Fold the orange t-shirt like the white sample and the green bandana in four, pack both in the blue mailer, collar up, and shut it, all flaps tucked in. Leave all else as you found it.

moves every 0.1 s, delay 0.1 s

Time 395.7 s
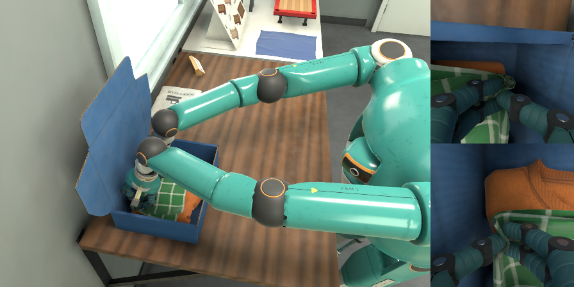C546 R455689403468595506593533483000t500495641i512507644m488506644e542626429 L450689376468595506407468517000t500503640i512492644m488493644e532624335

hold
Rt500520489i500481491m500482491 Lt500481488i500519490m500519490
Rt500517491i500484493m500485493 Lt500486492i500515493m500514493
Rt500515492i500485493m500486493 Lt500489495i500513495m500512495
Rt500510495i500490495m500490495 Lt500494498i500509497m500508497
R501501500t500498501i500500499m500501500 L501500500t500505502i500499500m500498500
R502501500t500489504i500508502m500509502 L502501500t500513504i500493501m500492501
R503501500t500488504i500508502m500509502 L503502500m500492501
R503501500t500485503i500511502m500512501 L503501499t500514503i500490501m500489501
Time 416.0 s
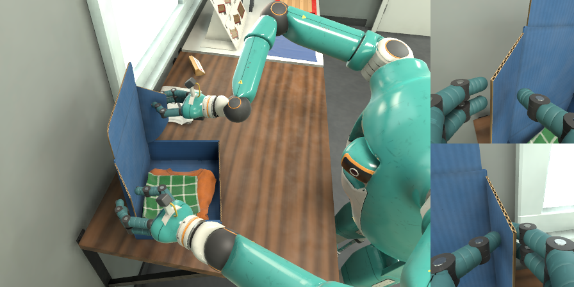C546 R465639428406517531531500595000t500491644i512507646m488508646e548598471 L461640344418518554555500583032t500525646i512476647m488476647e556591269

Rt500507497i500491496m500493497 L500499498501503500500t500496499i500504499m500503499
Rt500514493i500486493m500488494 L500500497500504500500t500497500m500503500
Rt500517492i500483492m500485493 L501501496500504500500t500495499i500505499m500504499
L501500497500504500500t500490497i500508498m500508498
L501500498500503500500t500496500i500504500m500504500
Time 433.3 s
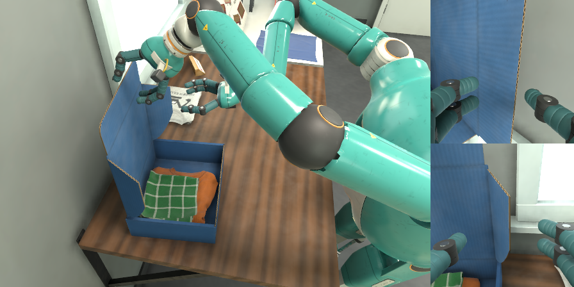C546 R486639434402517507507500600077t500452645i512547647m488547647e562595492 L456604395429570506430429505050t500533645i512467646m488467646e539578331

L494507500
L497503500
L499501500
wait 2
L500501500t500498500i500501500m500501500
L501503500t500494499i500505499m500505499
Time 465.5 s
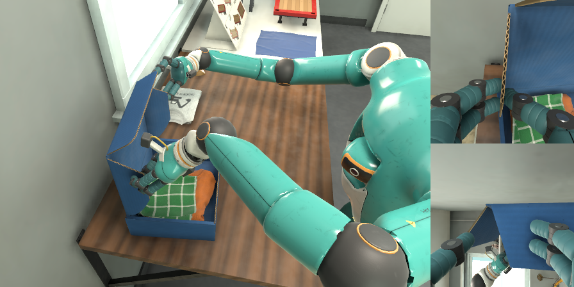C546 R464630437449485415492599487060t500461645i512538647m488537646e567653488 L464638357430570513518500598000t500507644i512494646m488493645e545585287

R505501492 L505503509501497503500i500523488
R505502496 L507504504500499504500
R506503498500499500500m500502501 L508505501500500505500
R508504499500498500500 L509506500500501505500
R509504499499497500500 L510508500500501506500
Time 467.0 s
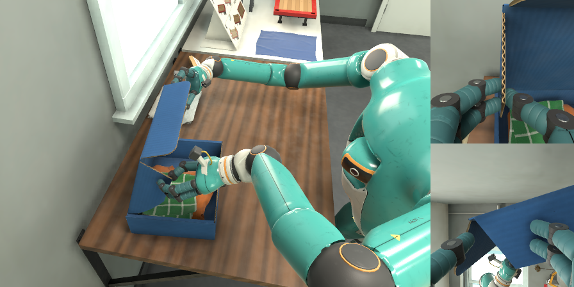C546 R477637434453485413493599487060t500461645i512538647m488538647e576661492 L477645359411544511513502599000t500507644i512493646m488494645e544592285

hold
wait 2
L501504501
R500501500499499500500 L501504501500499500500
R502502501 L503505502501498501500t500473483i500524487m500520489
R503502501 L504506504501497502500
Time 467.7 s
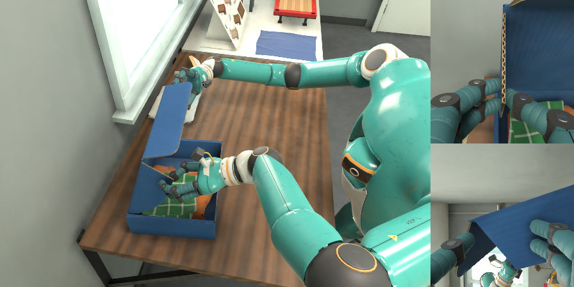C546 R477637434454485413493599486060t500461645i512538647m488539647e577661492 L478645359410543510512501599000t500507644i512493646m488494645e543593285

R504503501 L505507505501496502500
R504504501500499500500 L505508505502496503500
R505505502 L506509504502496503500
R505505502500499500500m500499500 L506509503501497504500
R505505501500499500500 L507510503501498504500e494503512
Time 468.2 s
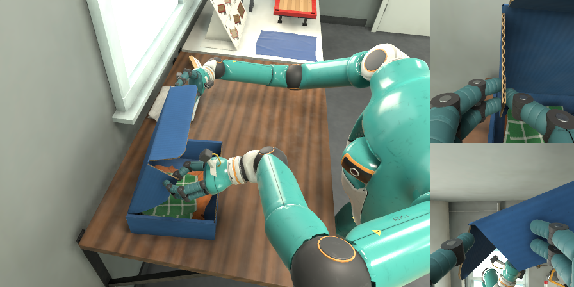C546 R479639434455484412493599486061t500461645i512538647m488539647e579662493 L480647360407537504504498600000t500507644i512493646m488494645e540597290

R506505501500498500500 L507511504501498504500e494494518
R506506501 L509514506501499504500e494475533
R506506500500499500500 L508513502500500505500e498457547
R506508500500498500500 L507512499499500506500e500458554
R506506499501498500500 L506509496499499506500e503467557
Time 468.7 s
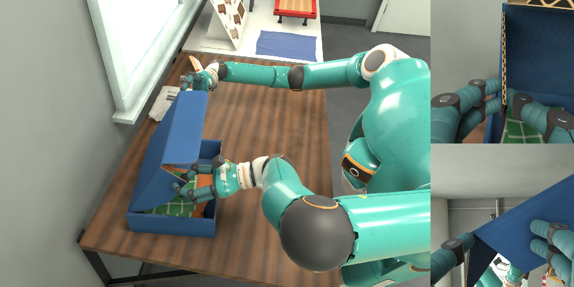C546 R483642435457485411494599486060t500461645i512538647m488538646e581664494 L484652362404528502501496600000t500507644i512494646m488494645e537589304

R506509498501498499500 L506512496500499506500e502483554
R506506499502498500500 L506510497500499507500e501494546
R506511499502498499500 L507514497500499507500e498506539
R506509499502499499500 L506512498500499507500e497512530
R504506498501499499500 L504509499500499505500e497513519
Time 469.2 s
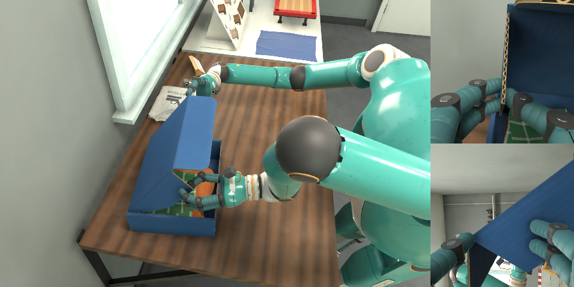C546 R487647435461488409495599489060t500461645i512538647m488537646e584664495 L488657361401513502501495600000t500507644i512494646m488494645e537582332

R502504498501499499500 L503507500500500503500e497511509
R501503499 L502505500e498506504
Le500502502
hold
hold
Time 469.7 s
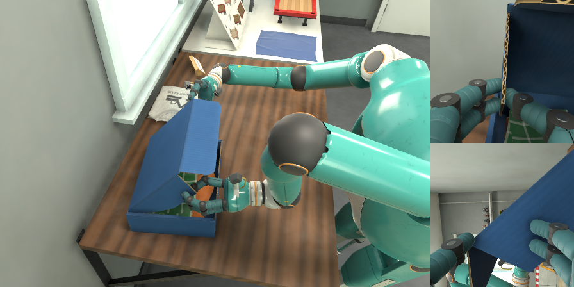C546 R488648434461490408496599491060t500461645i512538647m488538646e584664495 L489659361400508502501495600000t500507644i512494646m488494645e537585335

Rm500500501
L500501499500500500500
L500502499
R501501500 L501503500
R502503501501499500500m500501500 L502504500500500501500
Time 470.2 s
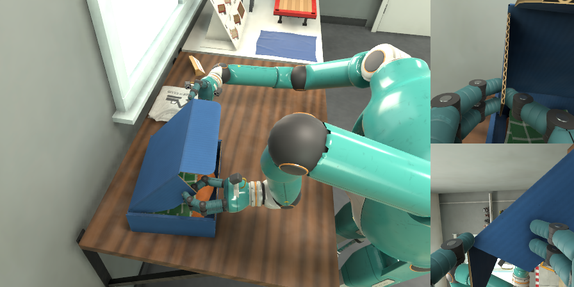C546 R488649434461490408496599491060t500461645i512538647m488538647e584664495 L489659361400508502501495600000t500507644i512494646m488494645e536585335

R502504502502499499500 L502506500
R502505501504499499500 L503507500500499502500e498508508
R503505500505499498500 L503507500500499502500e499509511
R502505499507498497500 L503508500500500502500
R502504498509498496500m500500499 L503508500500500502500
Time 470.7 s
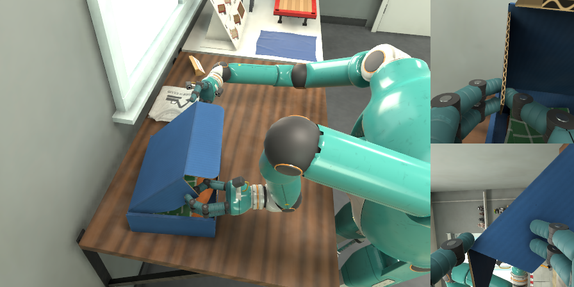C546 R489651435463496407498600496060t500461645i512538647m488538647e584663497 L490662361400505501500495600000t500507644i512494646m488493645e536589338

R502504496512498496500 L504509500500500502500
R502504495513498496500 L503509500500500502500
R501505495514498495500 L503509500500499502500e499513508
R501505495514498495500 L503509500500499502500e499513509
R501505494515498495500 L503510501500500502500e499513507
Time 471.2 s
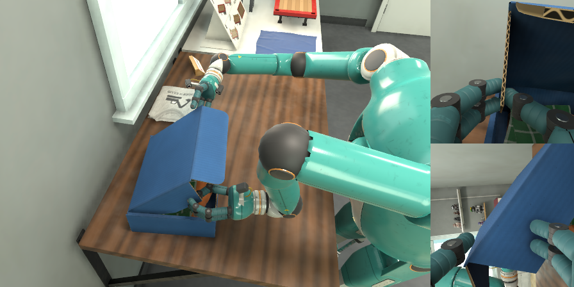C546 R490654433467519408506598518060t500461645i512538647m488538646e582653502 L492666361400500500500494600000t500507644i512494646m488493646e534596341

R501506493516498494500 L503510500500500502500e499513505
R500504494515498495500m500499501 L502507500500500502500i500522488
R500505496511499496500 L502507500
R500503498507499498500 L501504501500500500500
Rm500498500
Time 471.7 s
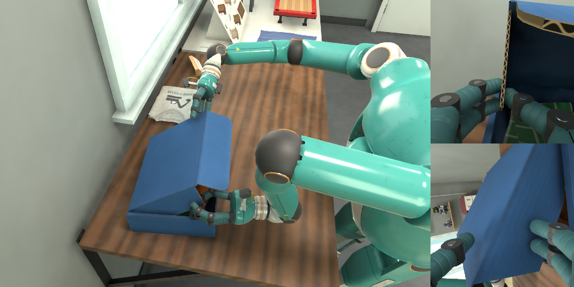C546 R491657430472545415514589542060t500461645i512538647m488539647e577642504 L493670361400496500500494600000t500507644i512494645m488493646e534602344

hold
hold
L500501500t500471480i500523487m500522487
R500499500501500500500
R501499500501500499500
R501500500502500499500m500498500 L500500499t500477486i500518491m500518491
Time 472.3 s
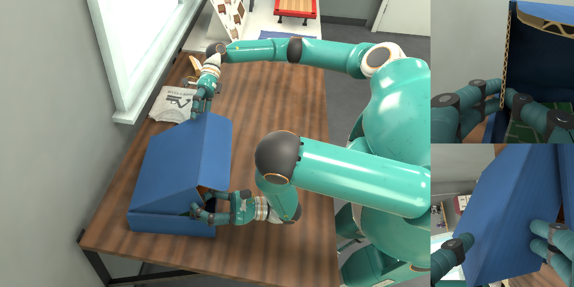C546 R491657430473548416514588546060t500461645i512538647m488538647e576640504 L493670361400495500500494600000t500507644i512494645m488493646e534603344

R501500501503500499500 Lt500492496i500507497m500506497
R501499501503500499500 L500500499t500501500i500499500m500499500
R501499501504501499500 L500500499t500502500i500498500m500498500
R501500501505500499500 L499499498t500500499i500500499m500500499
R502500501505500498500 L499499498t500501500i500499500m500500499
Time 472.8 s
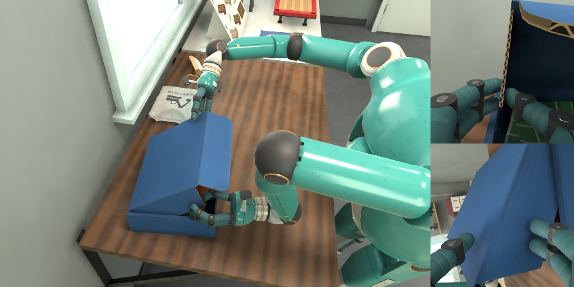C546 R491657431474554420516584551060t500461645i512538647m488538647e575638504 L493670360400496500500494600002t500510645i512492646m488490646e534602343

R502500501506500498500 Lt500504500i500497500m500497499
R501499501507500498500m500501500 L500500499t500509501i500491501m500492500
R501500501507500497500 L500499499t500506501i500494501m500494501
R501500501507500497500 L500499499t500508501i500492501m500492501
R501501501508500498500 L501499499t500504500e501498503
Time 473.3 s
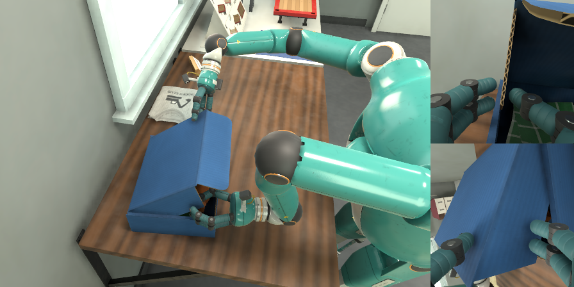C546 R492657432477563426520577560060t500460645i512538647m488537647e573633504 L493670360400496500500494600015t500517645i512485646m488484646e534602343

R501501500506500498500 L505499499499499499500t500505500i500494500m500495500
R501501500504500499500 L512499500498499497500i500496500
L522499499497499495500t500503500i500496500m500497500e505493514
Rt500502500 L529499497497499495500t500503500i500496500m500497500e508491523
L524498492500499495500e505493512
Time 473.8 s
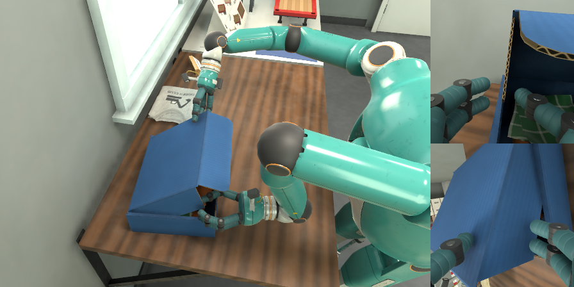C546 R493658432478569432521572566061t500460645i512538647m488538647e572630504 L500669359400501499499497600027t500523645i512478646m488478646e535599346

L514496484505498496500t500503500m500497500
L506497474508497496500m500498500e493495471
L501495469510497496500t500502500i500498500m500498500e491494454
L499495475511497495500
L499496484511497495500t500501500m500499500
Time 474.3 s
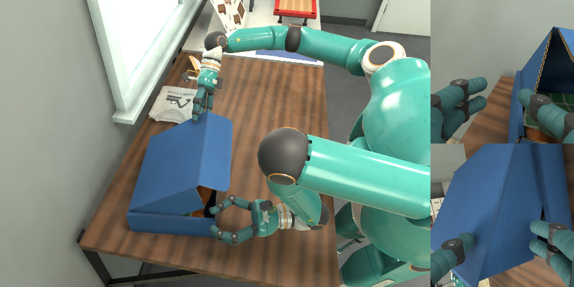C546 R493658432478569432521572566060t500461645i512538647m488538647e572629504 L506668347401510495494486599034t500526645i512475646m488475647e534596338

L498493491511497495500e503483484
R500501500 L497492494511497494500t500501500i500499500m500499500
L496491495511497494500
L495491495511496494500t500501500i500499500m500499500
L494491496511496493500m500499500
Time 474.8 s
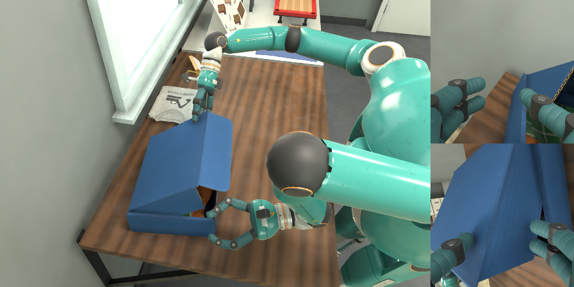C546 R493658432478569431521572566060t500461645i512538647m488538647e572630504 L505664343402521493486466593036t500527646i512474647m488474647e535586326

R501501500 L494489497511496493500t500501500i500499500m500499500
L494488498511496494500t500501500i500499500m500499500
Rt500502501 L494488498511496494500t500501500i500498500m500498500
L494489498511496494500t500501500i500499500m500499500e512485470
L494489499511497494500t500501500i500499500m500499500e513491465
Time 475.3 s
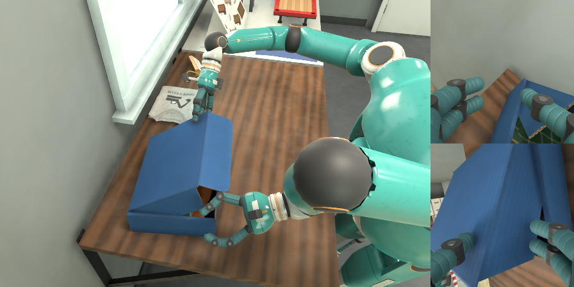C546 R493658432478569431521572566060t500461646i512538647m488538647e572630504 L501658342406534491474450583039t500528646i512472647m488472647e541576312

Rt500502500 L495489499511497493500t500501500m500499500e514497461
L495488500511496493500t500502500i500499500e514500462
L496488500511496494500t500501500m500499500e513503466
R500501500t500501499 L496488501510496494500t500501500i500498500m500499500e512503471
R500500500 L496487502510495494500m500499500
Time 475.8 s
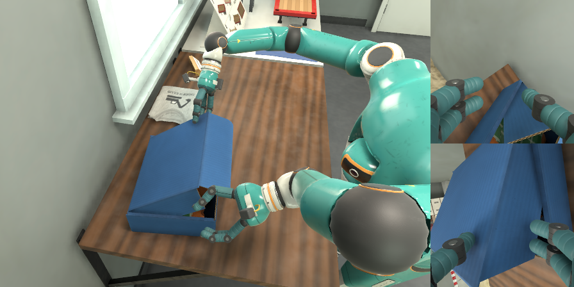C546 R493658432478569431521572566059t500462646i512538647m488538647e572630504 L499652341412546493462438569042t500530646i512471647m488471647e548574293

R501503500501500499500t500500499 L497489503509494493500t500501500m500498500
L497487506509494493500m500499500
R501501500 L498485508509494493500t500502500i500499500m500499500
R501501500501500500500 L498485510509493493500t500501500m500499500
R501501500t500501500 L499485511510493493500t500501500i500499500
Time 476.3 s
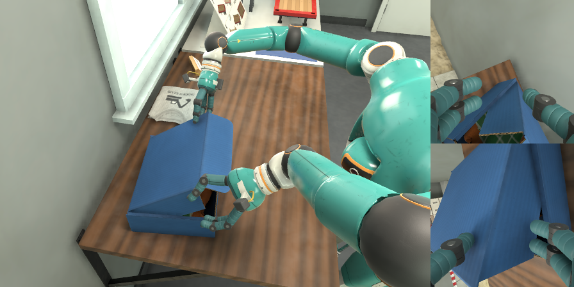C546 R493658432478570432522571567060t500461645i512538647m488538647e572630504 L498645344419559493447433552045t500531646i512470647m488470647e553571287

R501501500 L499487513510494493500t500501500i500499500m500499500
R502502500501500500500 L499487513509494493500i500499500m500499500
L500488514509494493500t500501500i500499500m500499500e503491507
R501501500501500499500 L501489515509494493500t500501500i500499500m500498500
R501501500 L501492516509494493500t500501500i500499500m500499500
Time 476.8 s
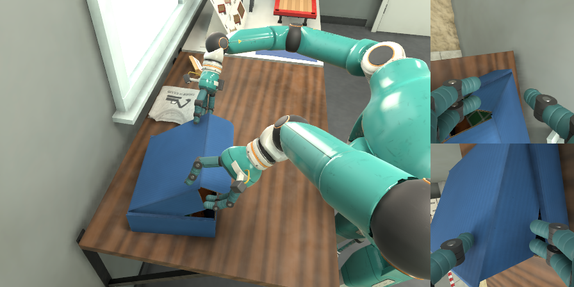C546 R494659432478571433522570568060t500461645i512538647m488538647e572629504 L498638352429571495432434531047t500533646i512469647m488469647e555566290

R501502500501499500500 L502495516509494493500
R502502500t500501501 L503498516508494493500
R502502500501500500500 L504499517506495493500
L506502520505496494500
R501502500 L509505522504496495500e493497521
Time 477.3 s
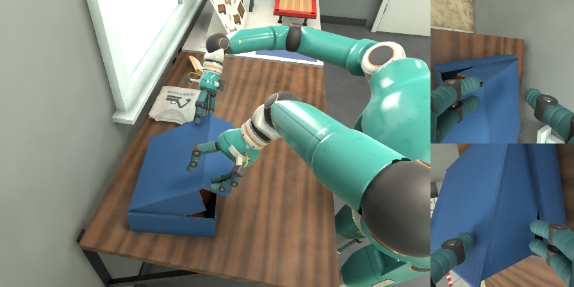C546 R494660432479572434522569569060t500461646i512538647m488538647e572629504 L499637361438579498422439516048t500533646i512468647m488468647e554565294

R501502500501500500500 L511507524503495494500e492497524
R501502500 L513508526503496494500e492498525
R501502500501500499500 L513510527503496494500
R501502499t500502499 L512510527503496495500
R501502499501500500500 L511511527504496494500
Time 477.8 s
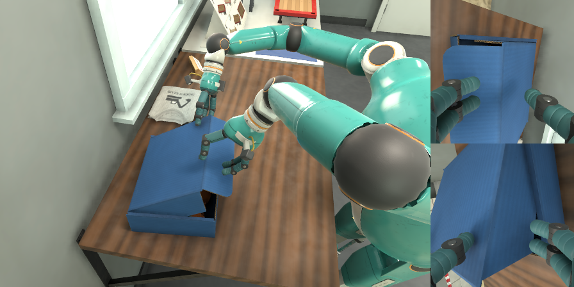C546 R495660432479573435523568569060t500460646i512538647m488538647e572629504 L506641374447585499415447506048t500533646i512468647m488468647e549564306

R501502500 L509510526504496495500
R501501500501500500500 L506509524502497496500
L503509523
L501508521e497502522
R501501500 L499508518501500500500
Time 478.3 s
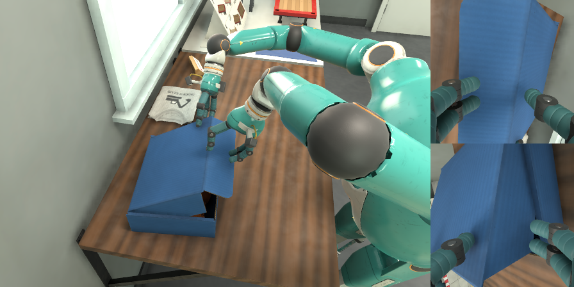C546 R495661432479574436523568570060t500461645i512538647m488538647e572629504 L509647388453588499412453500048t500533646i512468647m488468647e545567319

L499506515
R500500500501500500500 L498505512
L498505510
L498504508
L499503506
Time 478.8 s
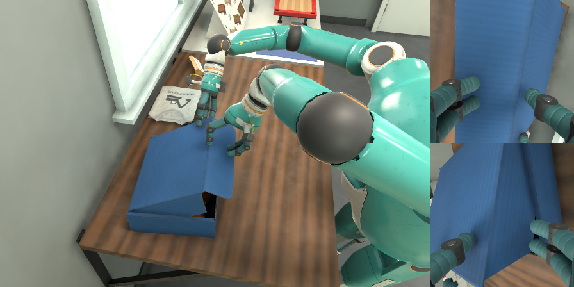C546 R496661432479574436523567571060t500461645i512538647m488538647e572629504 L509650395453588500412453499048t500533646i512468647m488468647e543569327

L499502505
hold
hold
hold
L500501500
L499503500
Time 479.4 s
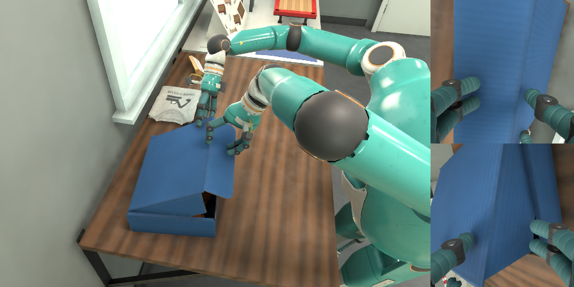C546 R496661432479574436523567571060t500461645i512538647m488538647e572629504 L508650397453588500412453499048t500533646i512468647m488468647e543570329

L499506500500500501500
L498507500500500502500
R501501500 L498508500500500503500
R501502500501500499500t500501501 L498508500500500504500
R501502501 L498509500500500505500
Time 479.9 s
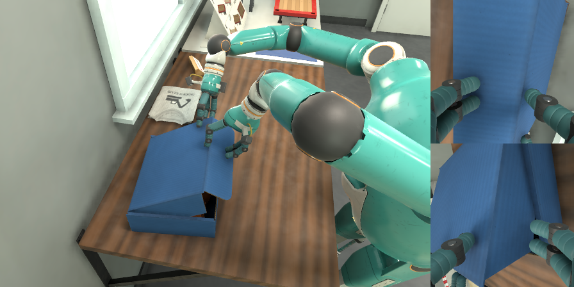C546 R496662432479574436523567571060t500461645i512538647m488538647e572629504 L507654397450587500413450499048t500533646i512468647m488468647e542571330

R501501500 L497509500500500505500
R501502500501500500500t500501500 L497509500499500505500
R501502500 L496509500499500506500
R501502500501499500500 L496509500500500506500
R502503500502499500500 L496508500500500506500
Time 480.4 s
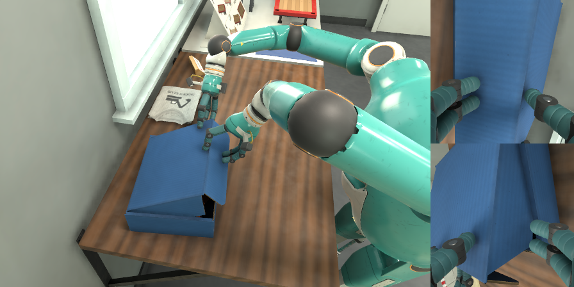C546 R496662432480575438523566572059t500462646i512538647m488538647e572629504 L506658397442581500419442500048t500533646i512468647m488468647e542573333

R502503500502500499500t500499500 L496508500500500506500e501501510
R502503500 L496508500500500506500e501501509
R502503500501500500500t500499499 L496507501500500506500
R502503500502500500500 L496507501500500506500
R501503500 L497506500500500504500
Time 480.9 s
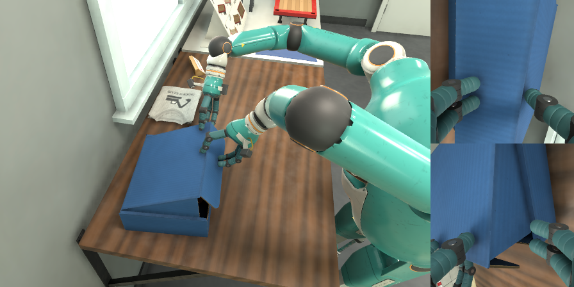C546 R498664432480577440523563574060t500461646i512538647m488538647e573628504 L503662397433574500426433500048t500533646i512468647m488468647e542574337

R500501500 L497504500500500503500
R500501500 L498502500
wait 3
Rt500501501
hold
R499499500t500500501i500501500m500501500
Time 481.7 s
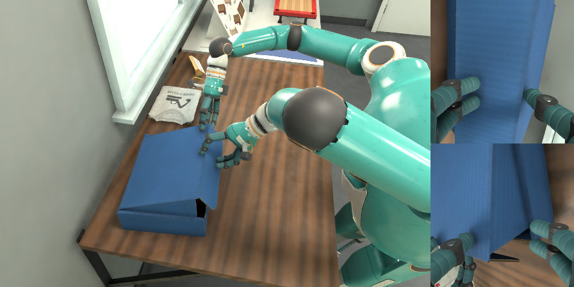C546 R498665432481578440524563574060t500461645i512538647m488538647e573628505 L503663397431572500428431500048t500533646i512468647m488468646e541576339

R498498500 L499500500500500499500
R496497499499499500500t500498500i500502500m500503500 L499501500500500498500
R493494499497498501500i500502500 L498501500500500497500
R490494499496497501500t500496500i500504500m500504500 L498501500500500496500
R488495499496497501500i500503500 L498501500500501496500
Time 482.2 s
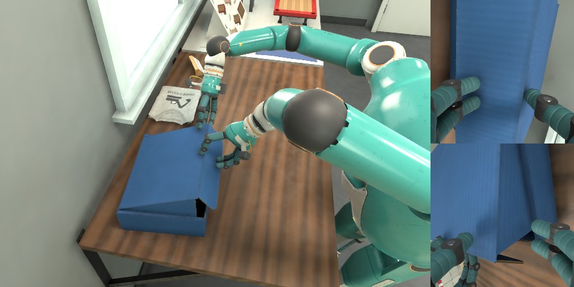C546 R496663432481576438522565573063t500459646i512540647m488540647e571629504 L502663397433574500426433500048t500533646i512468647m488468646e541576338

R487498499497497501500t500496500i500504500m500503500 L498501500500501496500
R486499499497497501500
R486500498497497501500t500497500i500503500m500503500 L499501500500500498500
R486501498497497500500 L499501500500499498500m500499500
R485502499497498500500t500497500i500503500m500504500 L499500500500500498500
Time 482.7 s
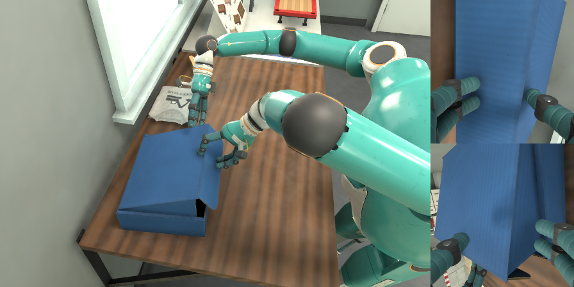C546 R489662431484572432516569570072t500455646i512544647m488544647e567631499 L502664397438578501422438500048t500533646i512468647m488468647e540576336

R485502499497498501500 L499500500500500498500
R486502498498497501500t500497500i500503500m500503500
R487502498498497501500 L499501501500500498500
R487503498497497501500t500498500i500503500m500502500 Lm500501501
R488504498497497501500i500502500 L499501500500500498500
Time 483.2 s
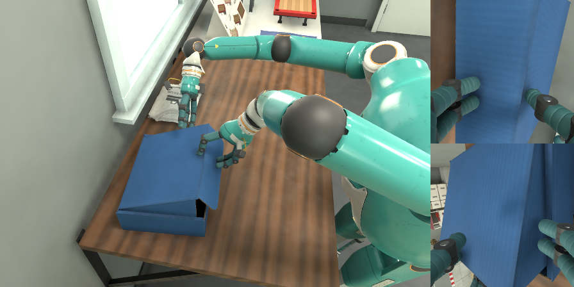C546 R480663430487568427511574567080t500451646i512548647m488548647e559633490 L502663397441581501419441500049t500533646i512468647m488467647e540576335

R490507497497496500500
R491509497497495500500 L499500500500500499500m500501500
R493512497498496500500 L499500500500500499500
R496512498499497501500
R499510498
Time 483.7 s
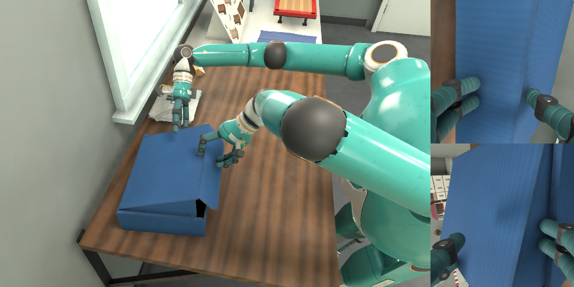C546 R476668429493564424506577564081t500450646i512549647m488548647e554635483 L502663397443582501418443500049t500533646i512468647m488467647e540576334

R500508499 Lm500502499
R500508499
Rm500503500
Ri500504500
Ri500506500m500506500
Rm500507500
